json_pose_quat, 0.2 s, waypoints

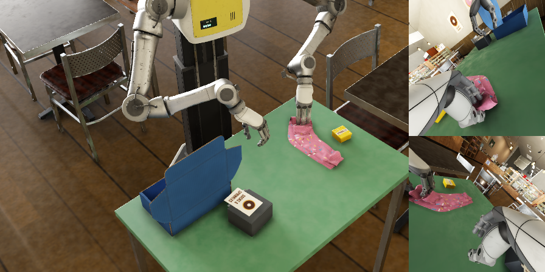R 505 -40 119, 0 0 -100, 77 64 0, 36, tips 14 25 134, 25 77 135, 7 77 135, -11 77 131. L 407 222 21, 14 -8 -99, -87 47 -16, 23, tips 15 -30 134, 25 -69 136, 7 -70 135, -11 -66 132. Base. Camera 1817 -716 1536, -68 25 -69, 40 91 -8
{"right": {"position": [0.505, -0.040, 0.119], "rotation": [0.001, 0.424, 0.906, -0.002], "gripper": 0.036, "thumb": [0.014, 0.025, 0.134], "index": [0.025, 0.077, 0.135], "middle": [0.007, 0.077, 0.135], "ring": [-0.011, 0.077, 0.131]}, "left": {"position": [0.407, 0.222, 0.021], "rotation": [0.041, -0.511, 0.856, -0.071], "gripper": 0.023, "thumb": [0.015, -0.030, 0.134], "index": [0.025, -0.069, 0.136], "middle": [0.007, -0.070, 0.135], "ring": [-0.011, -0.066, 0.132]}, "base": [0.000, 0.000, 0.000]}

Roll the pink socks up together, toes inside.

{"right": {"thumb": [0.014, 0.024, 0.134]}, "left": {"position": [0.408, 0.222, 0.018], "rotation": [0.036, -0.511, 0.856, -0.061], "gripper": 0.015, "thumb": [0.016, -0.034, 0.134], "index": [0.025, -0.063, 0.136], "middle": [0.007, -0.065, 0.135], "ring": [-0.011, -0.060, 0.132]}}
